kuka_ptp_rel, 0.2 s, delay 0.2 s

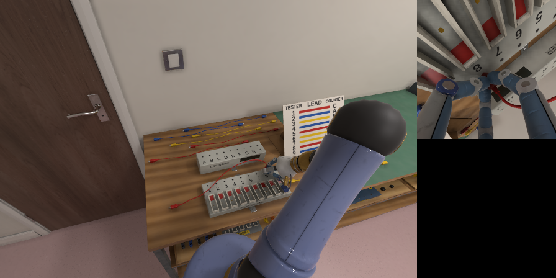R joints 57 31 3 119 58 43 -132, 423 -242 851, 52 31 -79, 69 39 61, 2, tips 0 -3 142, 11 4 145, -11 4 145. Torso joints 480. Base. Head -15 44. Camera 17 130 1509, 70 -19 -69, -26 -97 0

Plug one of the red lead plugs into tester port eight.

PTP_REL {A1 -0.09, A2 -0.67, A3 -0.20, A4 -0.05, A5 -0.50, A6 0.50, A7 0.72}
GRIP(0.0)
SET_thumb({thumb_x 0.0, thumb_y -9.0, thumb_z 4.9})
SET_index({index_x 22.1, index_y 10.0, index_z 16.0})
SET_middle({middle_x -22.1, middle_y 10.9, middle_z 15.0})
